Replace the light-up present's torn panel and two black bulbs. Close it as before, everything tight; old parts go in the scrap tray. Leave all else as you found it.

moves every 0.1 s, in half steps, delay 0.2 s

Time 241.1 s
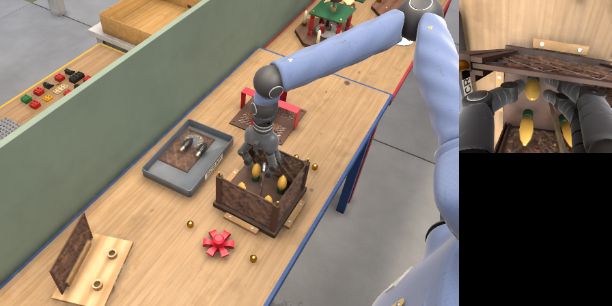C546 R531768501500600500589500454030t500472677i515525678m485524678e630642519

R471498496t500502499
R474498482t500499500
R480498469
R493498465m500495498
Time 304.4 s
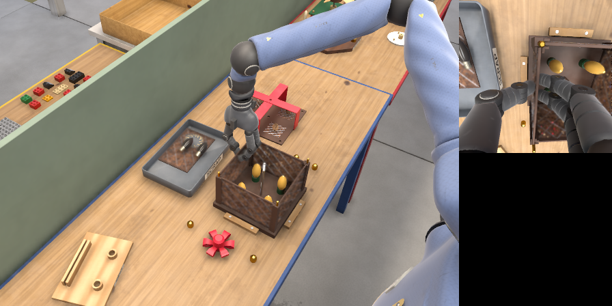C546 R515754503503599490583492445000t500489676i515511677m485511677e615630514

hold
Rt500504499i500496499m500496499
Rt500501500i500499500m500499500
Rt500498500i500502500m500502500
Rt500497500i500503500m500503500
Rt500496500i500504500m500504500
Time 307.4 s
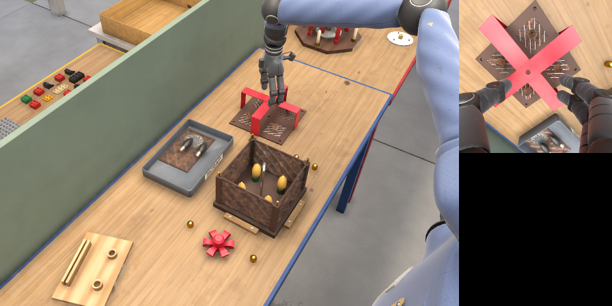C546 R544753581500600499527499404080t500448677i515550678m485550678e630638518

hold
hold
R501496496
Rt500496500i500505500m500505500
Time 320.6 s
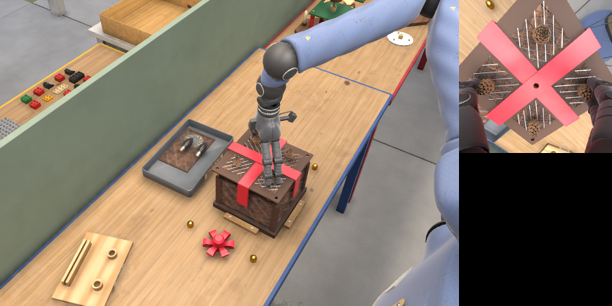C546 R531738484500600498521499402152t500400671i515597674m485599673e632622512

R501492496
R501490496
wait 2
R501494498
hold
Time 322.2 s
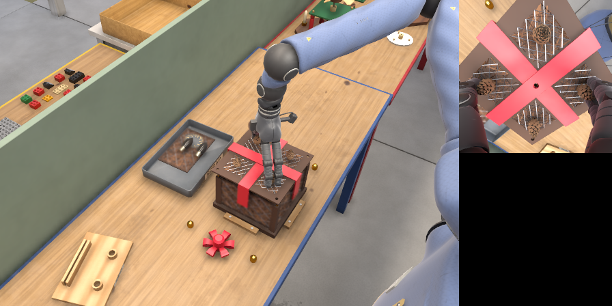C546 R531738483500600499521499402152t500399671i515597674m485599673e632622513

hold
R501496496
hold
hold
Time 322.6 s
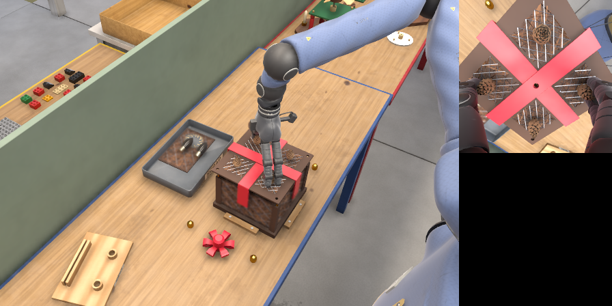C546 R531738483500600498521498402152t500400671i515597674m485599673e632622513

R501492496
R500490497
hold
hold
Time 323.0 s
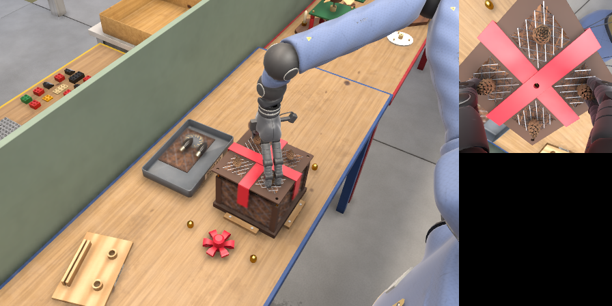C546 R531737483500600498521499402152t500400671i515597674m485599673e632622513

hold
R502496497
R507498497501498498500
R506502499
R502504497500500500500
R500506497
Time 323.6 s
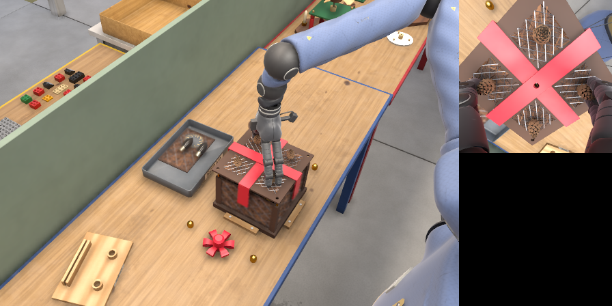C546 R532738483501600499522499402152t500400671i515597674m485599673e632622513

R501506498
R501506498
R501506496
R501506496
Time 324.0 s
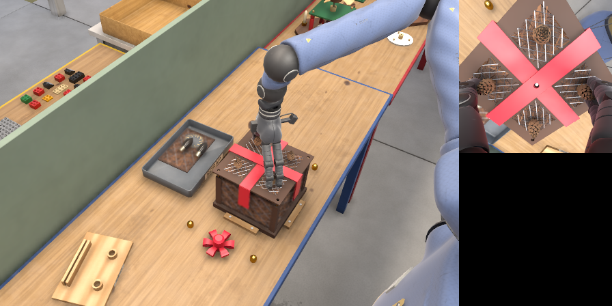C546 R532740484500600499522498402152t500400671i515597674m485599673e632623513

R501506498
R501506498
R500506497
R501506496
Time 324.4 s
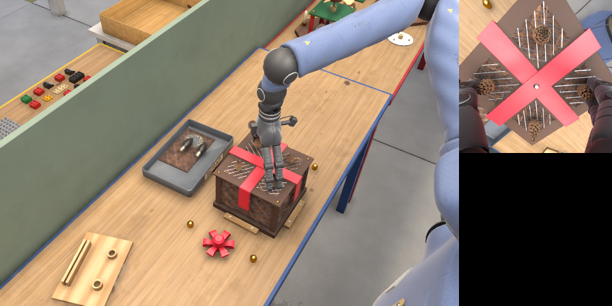C546 R532742484500600499522499402152t500400671i515597674m485599673e631625514

R501506496
hold
R501498498
hold
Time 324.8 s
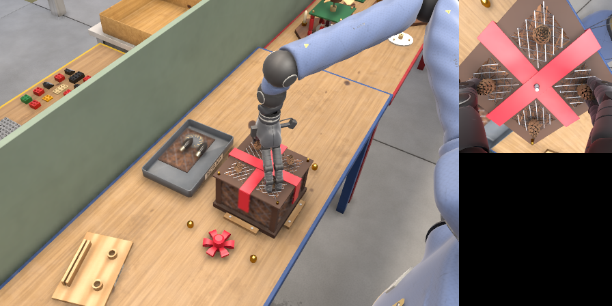C546 R532744483500600499522499402152t500400671i515597674m485599673e631626514

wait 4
R500498497
hold
hold
R500500497t500518507i500489504m500484506
Rt500506503i500496502m500495503
Rt500499500i500501500m500501500
Rt500498499i500502499m500502499
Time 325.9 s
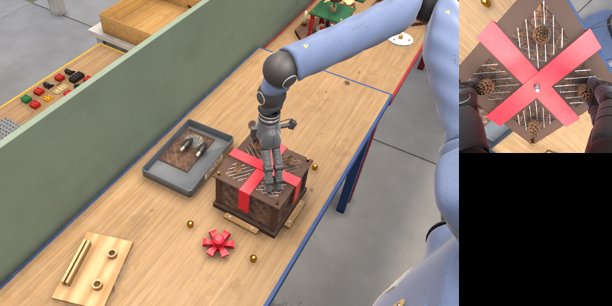C546 R532745484500600499522499402152t500398670i515598673m485600672e631626514

Rt500497498i500503498m500503498
Rt500497497i500503497m500503497
hold
R501494496t500499499
R500480497t500499499i500503498m500502498e503490495
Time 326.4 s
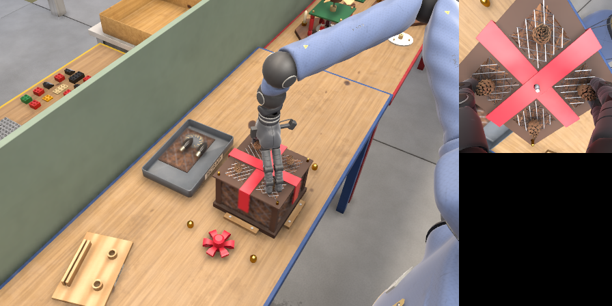C546 R532745484500600499522499402152t500395668i515601671m485603670e631626514

R500464497t500498499i500504498m500502498e506480492
R497448498m500502499
R497442498503500500500m500502499
R497448498t500499500i500502499
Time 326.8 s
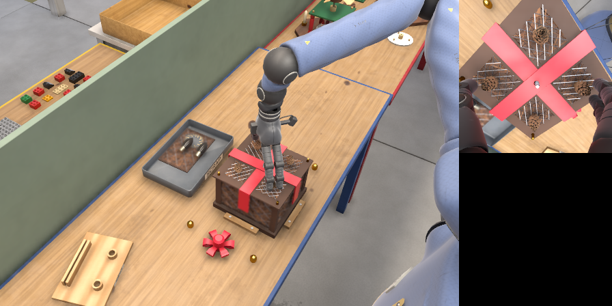C546 R532740484500600499522499402152t500393666i515605669m485605668e631624513

R498462499
R498480499
hold
hold
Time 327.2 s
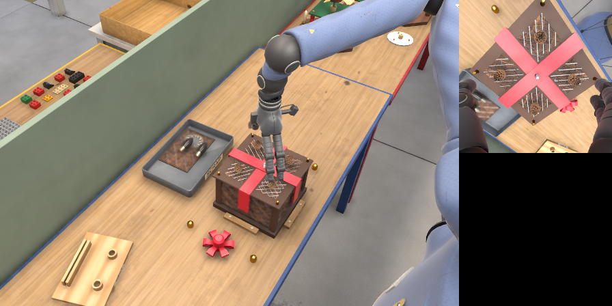C546 R531731484500600500522500402152t500392666i515607668m485607667e633619511

hold
Rt500500501i500494505m500494505
Rt500511508i500482508m500482508
Rt500506504i500482508m500482508
Rt500509505i500482507m500482507
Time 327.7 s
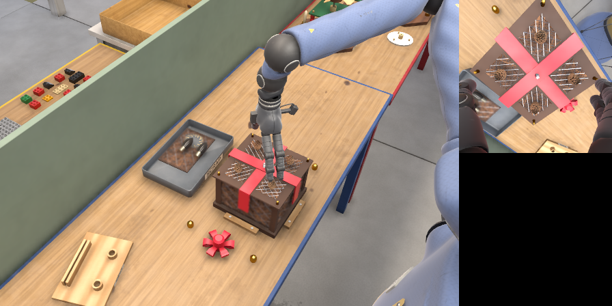C546 R531731484501600500522499402152t500391666i515606668m485606668e633619511

Rt500514508i500481506m500481506
Rt500514507i500481505m500481505
Rt500510505i500481504m500481504
Rt500505502i500481503m500481503
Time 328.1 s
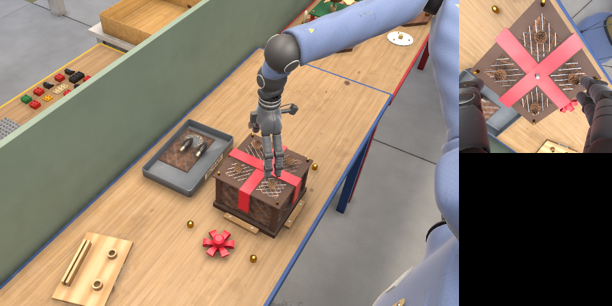C546 R531731484501600500522500402150t500406676i515579679m485579679e633619511

Rt500506502i500484502m500482502
Ri500488500m500487500
Rt500506501i500492499m500491499
Rt500506501i500494499m500493499
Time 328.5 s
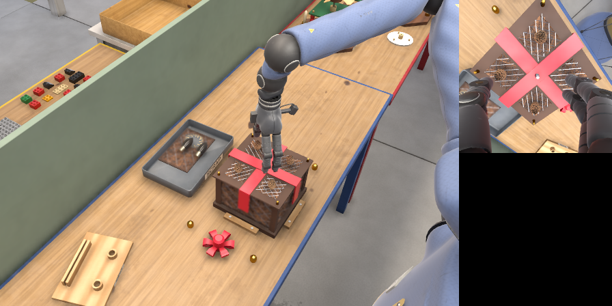C546 R531731484501600500522500402118t500416680i515557683m485556683e633619511

R500496493502498501500t500497498i500514496m500511496
R497496473502488501500t500501496i500507496m500505496
R493496451500474500500t500509496i500498497m500495497e482490495
R487496422500460500500t500516498e465482490
